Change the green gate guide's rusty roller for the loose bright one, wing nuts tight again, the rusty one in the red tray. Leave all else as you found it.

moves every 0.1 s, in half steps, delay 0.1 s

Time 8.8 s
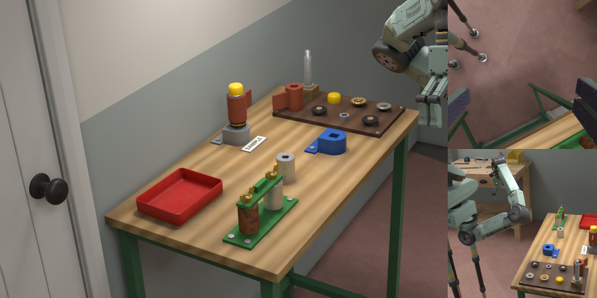C528 R597652550498595467420479444120e591648643

hold
B501503500
B503509500
B506517500
B508526500
B510532500
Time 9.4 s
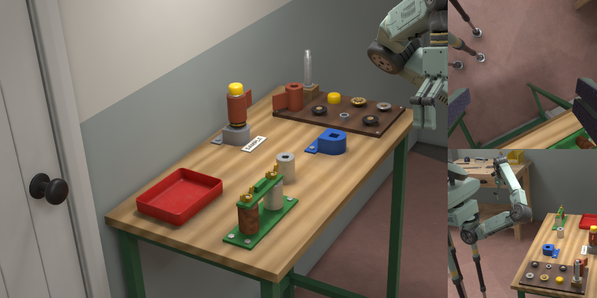C528 R592652547498595467420479444120e588648641

B511535500
B512536500
B512535500
B510531500
B508524500
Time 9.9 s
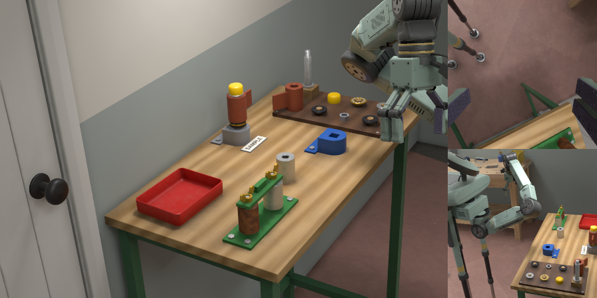C528 R575653537498595468420479444120e571648631

B505516500
B502508500
hold
hold
hold
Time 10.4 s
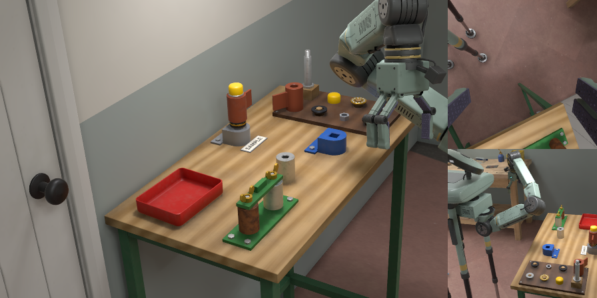C528 R570652533498595468420479444120e564648626

hold
hold
hold
R487500509502514500500
R467502518502530498500
R438504532502556498500
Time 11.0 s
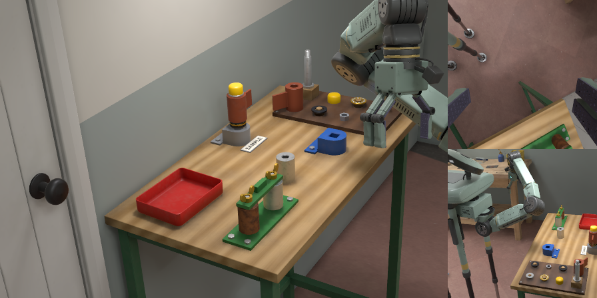C528 R568652535496595468416480450120e565647627

R413506546502580498500
R398506557498596500500
R390506561494604502500
R388504562488604505500e534490524
R390504561484602507500e517502517
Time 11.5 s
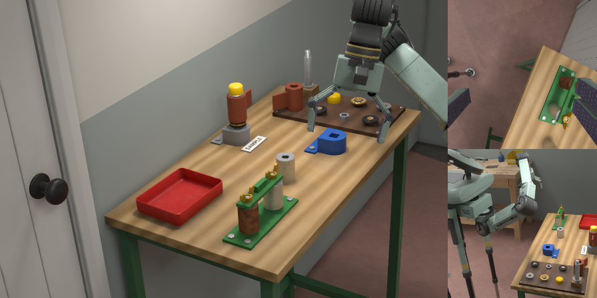C528 R542654548475594478406481527120e579640637

R388506562479602509500e507512516
R388506562473602514500e503516514
R394506557469594516500e491526511
R403504553471582516500e493520509
R426504539477562514500e500508506
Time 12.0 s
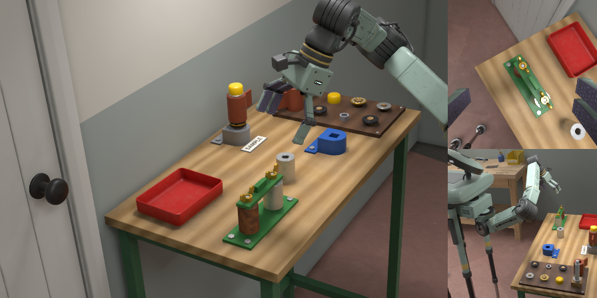C528 R513656565452587491467491594120e580644641

R455502523485538511500e504502506
R479500511492520507500
hold
R500500498500500502500
hold
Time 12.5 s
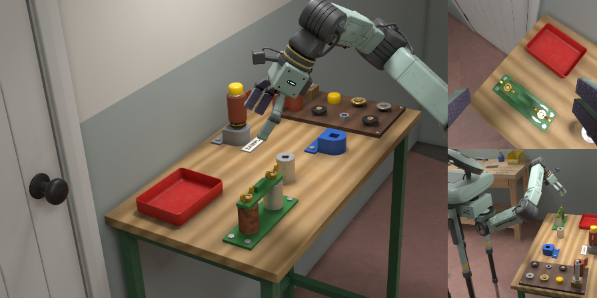C528 R504656569445583496492500600120e580645641

R500500500500500500460
R498504500500500500460e492510501
R496508496500500500460e484518499
R491514493500500502460e480522497
R489518491500500502460e480524497
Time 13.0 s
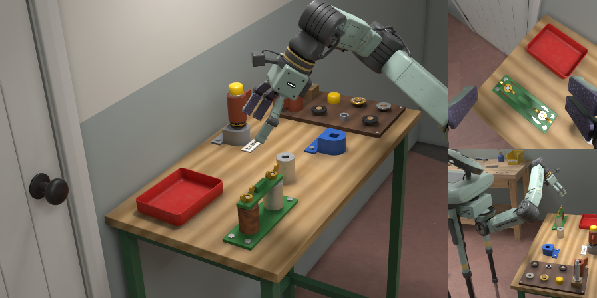C528 R504657569444583496492500600103e579647641

R485522491500500502460
R483524489500500502460
R483526487500500502460
R483526487498500502460
R483526489498500502460
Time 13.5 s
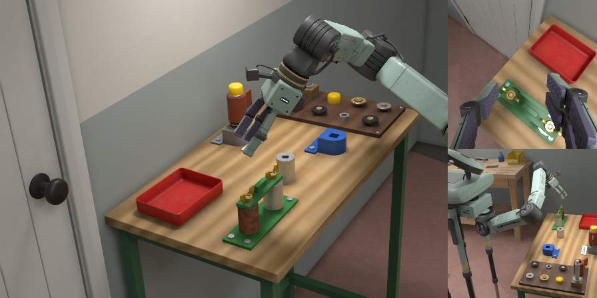C528 R500664566443582495492500600057e574651640

R485526489500500502460
R485524489500500502460
R483524489500500502466
R483524489
R483526489500500502500
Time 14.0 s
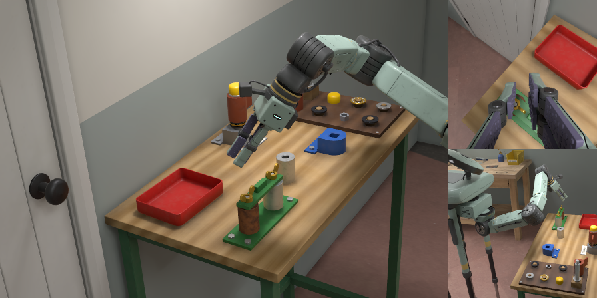C528 R495670563442581495492500600012e572654640

R483526489
R483526489498500502500
R485522491
R489522493500500502500
R491524493
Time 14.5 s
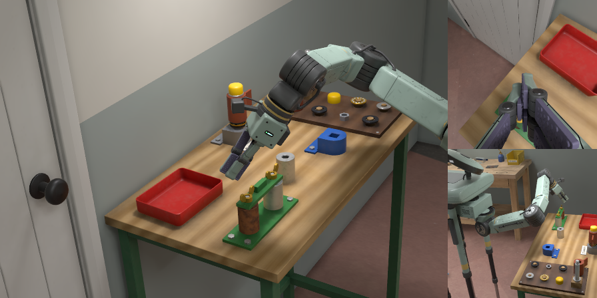C528 R491677560440580495492500600000e569656638

R494528496
R498528498e494520504
R500522498
R503512484
R506504470
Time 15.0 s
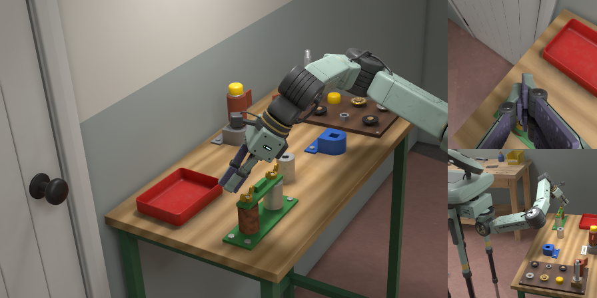C528 R490684559440580495492500600000e567660638

R516500467
R528500474
R543500485
R548500497500500500500
R532500502
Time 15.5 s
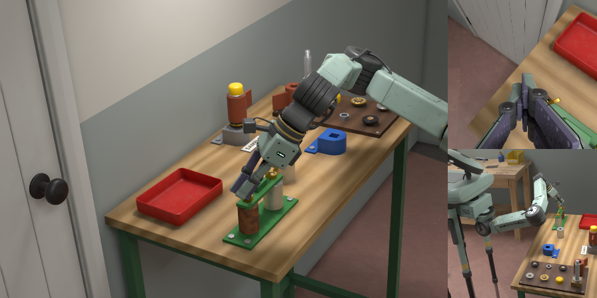C528 R497684552440580495492500600000e566658636

hold
hold
hold
R511500521
R519500543
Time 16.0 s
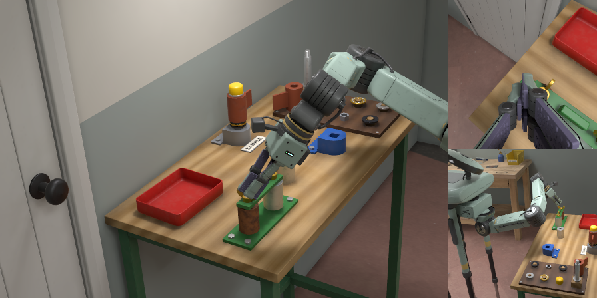C528 R500684553440580495492500600000e568658637

R504500554
R479502549
R460502533
R449504513
R449504485
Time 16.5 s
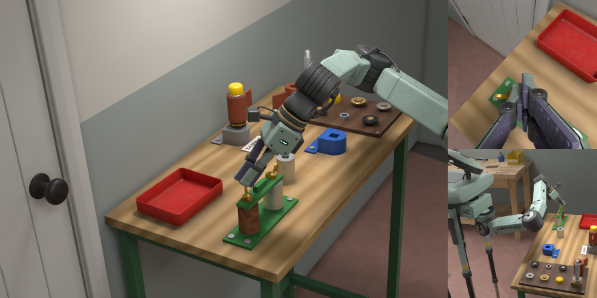C528 R497683563440580495492500600000e573661644

R460502465
R485500449
R513498447e476492470
R535498460
R547500481
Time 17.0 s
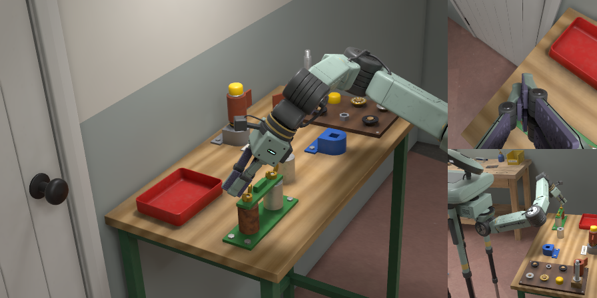C528 R492683554440580495492500600000e566659636

R549500507
R542502527
R521502547
R497502552
R473502544
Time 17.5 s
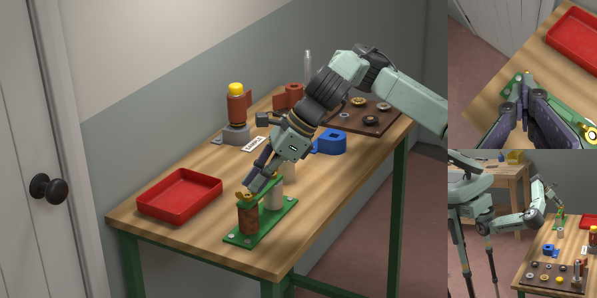C528 R502684559439579495492500600000e571659642

R456502529
R446502504
R449502479
R467502460
R492500446
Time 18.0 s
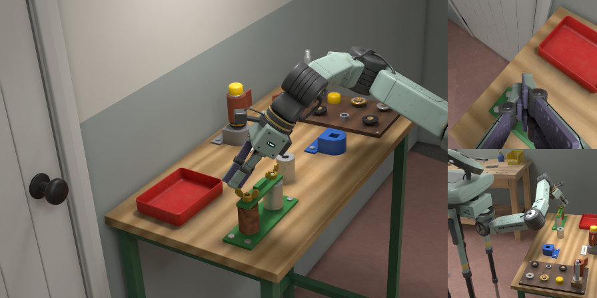C528 R491684561440580495492500600000e570660641

R519498451e480494475
R540498463
R549500489
R549500513
R536502536
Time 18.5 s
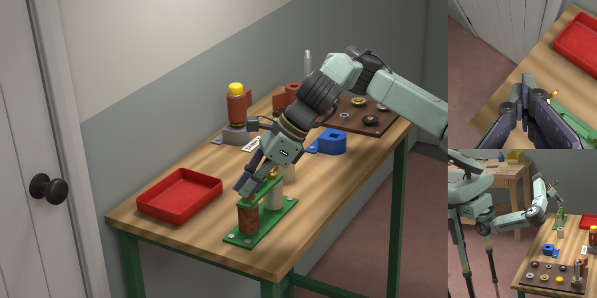C528 R498683553439579495492500600000e566658636

R515502551
R487502551
R467502540
R451502521
R446502498
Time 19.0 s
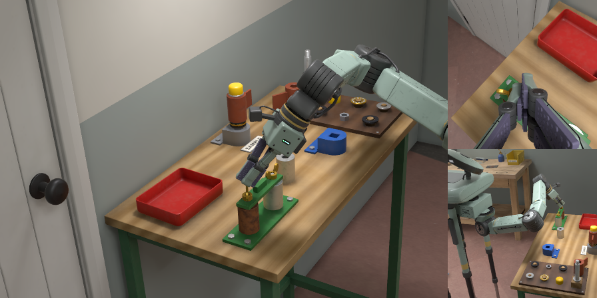C528 R498683563440580495492500600000e573661644

R456502471
R473500454
R501498448
R525498452
R542500471e498498496
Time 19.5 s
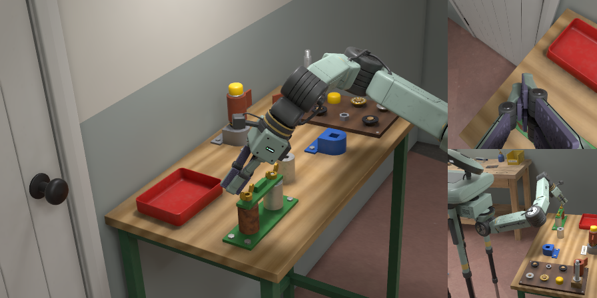C528 R492683555440580495492500600000e566659637

R550500495
R545500521
R533500540
R505502550
R481502549
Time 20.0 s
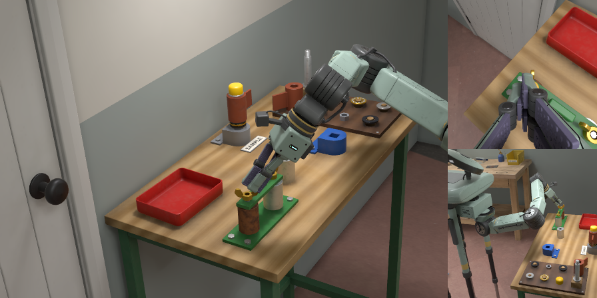C528 R502683558439579495492500600000e570659641

R460502535
R449502517
R449504489
R456502469
R477500455
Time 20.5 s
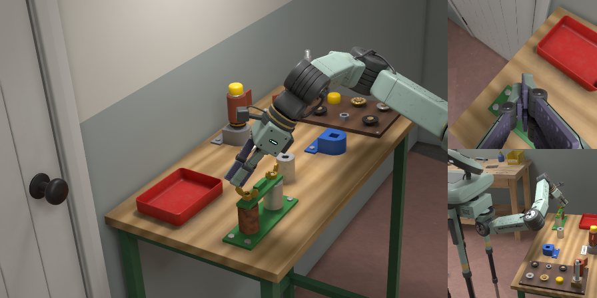C528 R492683562440580495492500600000e570661642

R497496458
R502486474
R504476494
R509476515
R518482535
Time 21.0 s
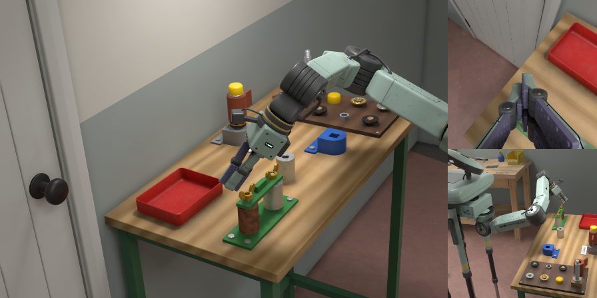C528 R491679555440580495492500600000e566658635

R530494560e537518548
R541502581
R544506589
R542506583
R530516560
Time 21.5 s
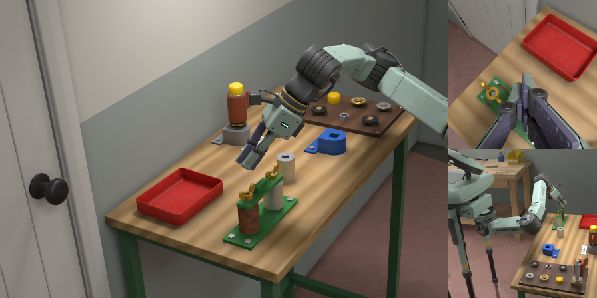C528 R500678574439579495492500600000e578662649

R518524535
R507526514
R502522504
R500512500
R500504500
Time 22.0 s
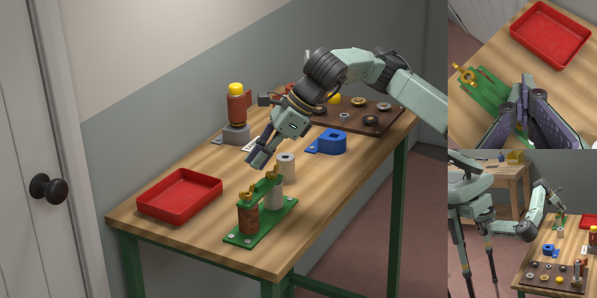C528 R504684581440580495492500600000e586667656

hold
hold
R501500484
R506500470
R516500467
R528500472
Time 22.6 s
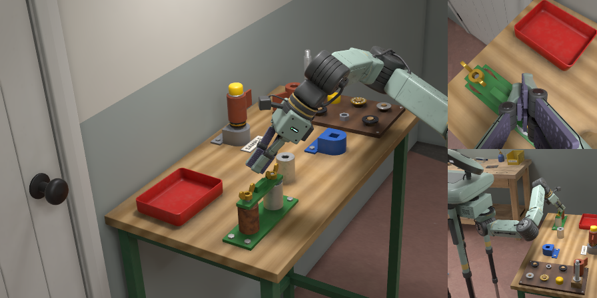C528 R505684577440580495492500600000e584666654

R543500485e504500502
R550500501
R542500523
R529502542
R503502552
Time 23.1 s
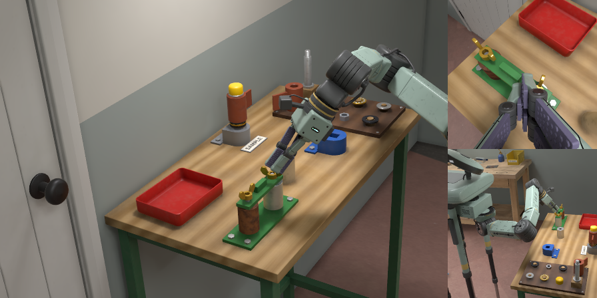C528 R515684577439579495492500600000e587666656

R481502549
R460502533
R449502513
R449502485
R460502465
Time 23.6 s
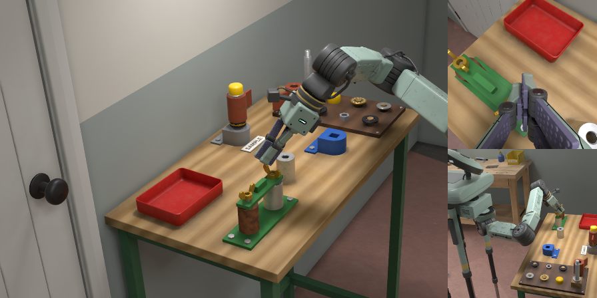C528 R508684585440580495492500600000e591669659

R485500449
R511498447
R534498462
R547500481e506500504
R551500507e523508517
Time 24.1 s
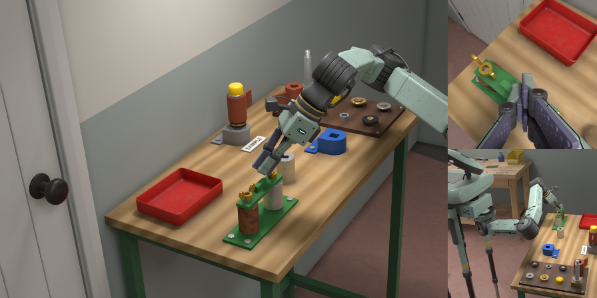C528 R509684574440580496492500600000e583665653

R542500529e536514526
R521500547e538522528
R497502552
R473502544
R456504529
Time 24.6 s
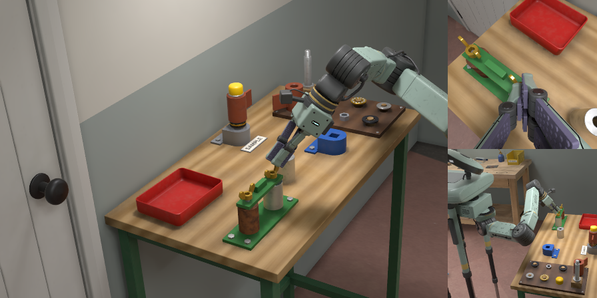C528 R515683583439579495492500600000e591669659

R448504503
R451502479
R467502458
R490500447
R517498453
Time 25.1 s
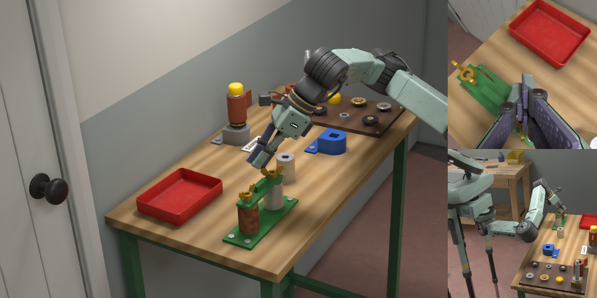C528 R505684580440580495492500600000e585668656

R538498463
R549500489
R551500513
R536502536e536520526
R513502549e534530526
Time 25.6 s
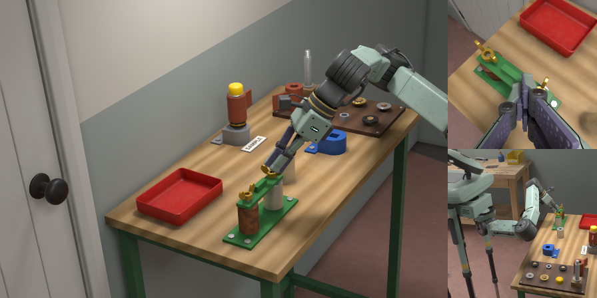C528 R515683576439579495492500600000e586665656

R487502549
R467502540
R453502521
R448502497
R456502473
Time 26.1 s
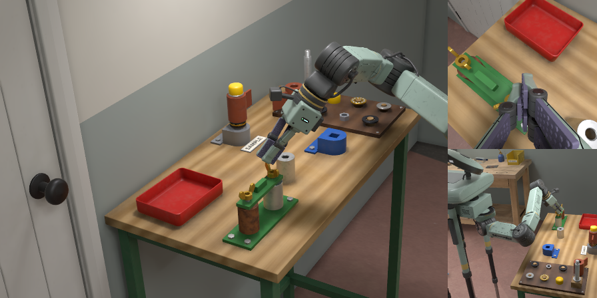C528 R509683585440580495492500600000e591670659

R473500454
R501498448
R525498454
R542500473
R550500497
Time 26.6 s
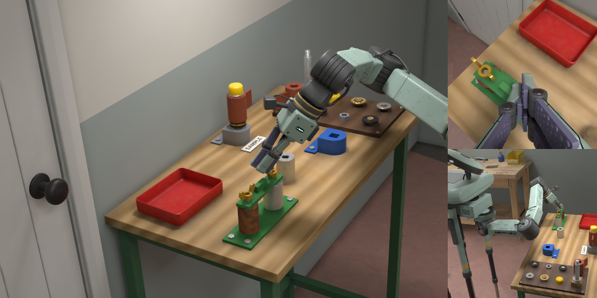C528 R508683574440580495492500600000e583666653

R545500521
R531502540e536522526
R507502552
R483502549
R462502535
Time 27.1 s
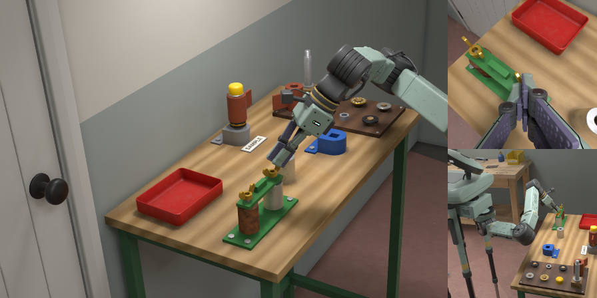C528 R515683582439579495492500600000e590669659

R449502515
R449502489
R458502467
R477500457
R495498460
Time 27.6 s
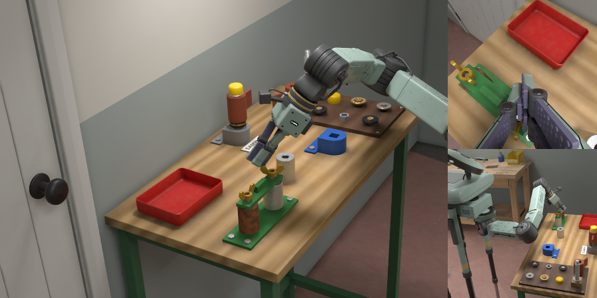C528 R504683581440580495492500600000e586669656

R502498476
R501500490
hold
hold
R500486500500500500528
R502474502502498498500
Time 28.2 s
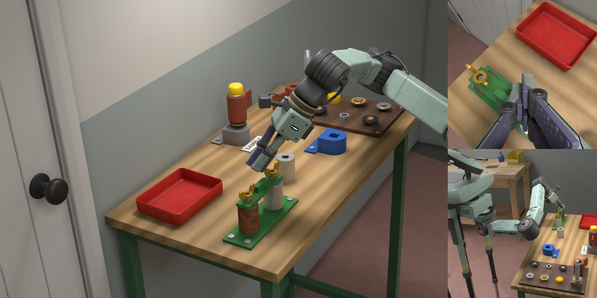C528 R504683577440580495492500600000e582666653

R506476504507490489500
R510486505517478477500e483480481
R515500509525458460500e470482472
R521508513530440446500e472464464
R523510515526434442500e473456460
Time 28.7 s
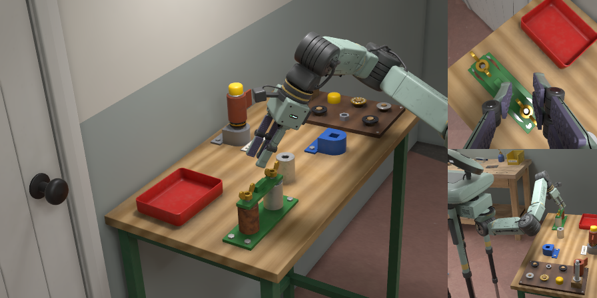C528 R507678578455589496474491596028e579662649

R523508513520436445500e473460458
R519506509511450459500e480468465
R510504505504468476500e489482479
R506502504503484488500e491494489
hold
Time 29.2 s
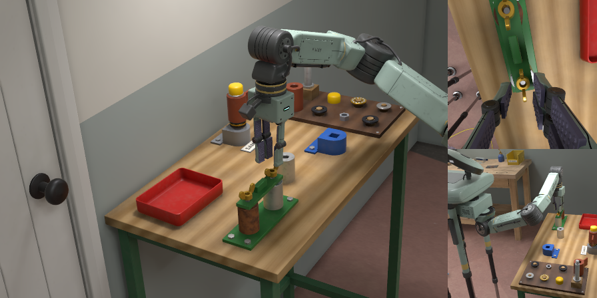C528 R512680581498600499428499569028e573653640

R500500500
hold
R500502502500500500500
R498512502500492500500
R498524502500484500500
R500532500500488500500
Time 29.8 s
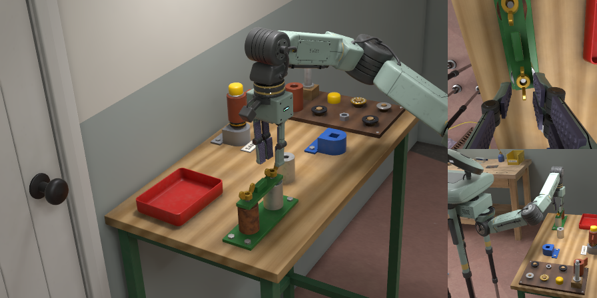C528 R512681581500600500425500566028e572653640

R500532500
R500524500
R500512500500500500472
R500504500
hold
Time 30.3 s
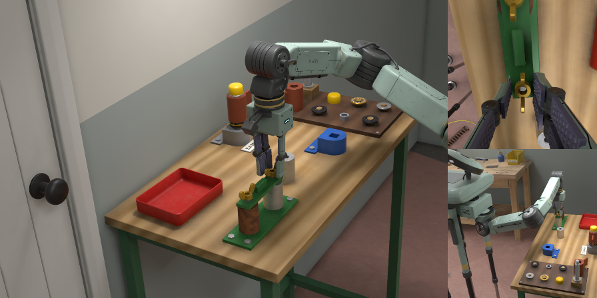C528 R512688581500600500422500562027e572657642

hold
hold
hold
R500500500500494500500
R500500500500466500500e508484499
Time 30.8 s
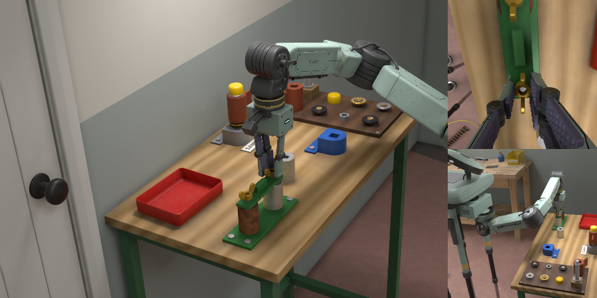C528 R512688581500600500422500562019e572657642

R500498500500436500500
R500498500500422500500e502498500
R500498500500424500500e506490500
R500494500500452500500
R500492500
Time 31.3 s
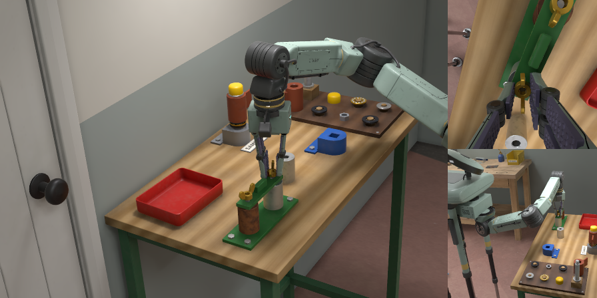C528 R512688581500600500401500513019e573655641

hold
hold
hold
R502488502
R507480508500502500500
